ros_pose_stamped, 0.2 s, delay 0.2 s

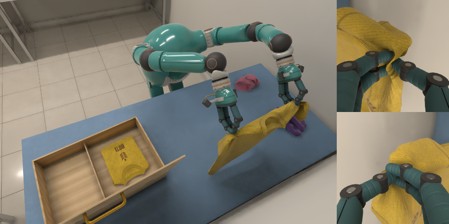R 765 -145 464, 80 -1 -60, -60 -3 -80, 0, tips 0 -2 142, 12 -2 142, -12 7 146. L 761 153 464, 80 0 -60, 60 0 80, 0, tips 0 6 142, 12 -8 144, -12 -8 144. Base. Camera 958 -516 1030, -50 28 -82, 42 91 5
right_pose: {position: {x: 0.7650, y: -0.1445, z: 0.4642}, orientation: {x: -0.640, y: 0.626, z: -0.324, w: 0.306}}
right_gripper: {position: 0.0000}
right_thumb: {thumb_x: 0.0000, thumb_y: -0.0021, thumb_z: 0.1415}
right_index: {index_x: 0.0115, index_y: -0.0019, index_z: 0.1421}
right_middle: {middle_x: -0.0115, middle_y: 0.0072, middle_z: 0.1456}
left_pose: {position: {x: 0.7612, y: 0.1528, z: 0.4644}, orientation: {x: 0.632, y: 0.632, z: 0.315, w: 0.318}}
left_gripper: {position: 0.0000}
left_thumb: {thumb_x: 0.0000, thumb_y: 0.0058, thumb_z: 0.1420}
left_index: {index_x: 0.0115, index_y: -0.0081, index_z: 0.1440}
left_middle: {middle_x: -0.0115, middle_y: -0.0076, middle_z: 0.1443}
base: {forward: 0.0000, left: 0.0000, turn_left: 0.000}

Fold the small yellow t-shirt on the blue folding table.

right_pose: {position: {x: 0.7661, y: -0.1450, z: 0.4672}, orientation: {x: -0.640, y: 0.626, z: -0.324, w: 0.306}}
right_thumb: {thumb_x: 0.0000, thumb_y: 0.0179, thumb_z: 0.1285}
right_index: {index_x: 0.0115, index_y: -0.0132, index_z: 0.1356}
right_middle: {middle_x: -0.0115, middle_y: -0.0143, middle_z: 0.1343}
left_pose: {position: {x: 0.7622, y: 0.1531, z: 0.4670}, orientation: {x: 0.632, y: 0.632, z: 0.315, w: 0.318}}
left_thumb: {thumb_x: 0.0000, thumb_y: -0.0152, thumb_z: 0.1290}
left_index: {index_x: 0.0115, index_y: 0.0082, index_z: 0.1363}
left_middle: {middle_x: -0.0115, middle_y: 0.0092, middle_z: 0.1360}
base: {forward: -0.0002, left: -0.0001, turn_left: 0.000}
